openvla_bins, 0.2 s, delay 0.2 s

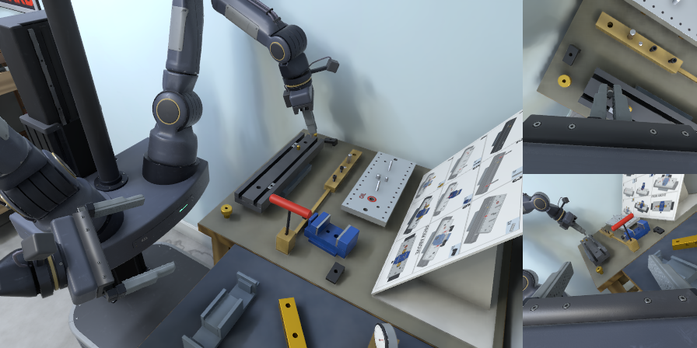R -168 91 532, 78 -21 59, 49 79 -36, 110. L 133 -122 919, 33 78 53, -14 60 -79, 8. Base. Camera 547, 2 -80 -60

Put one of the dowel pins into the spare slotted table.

128 128 128 128 128 128 255 128 129 129 128 128 128 0 128 128 128
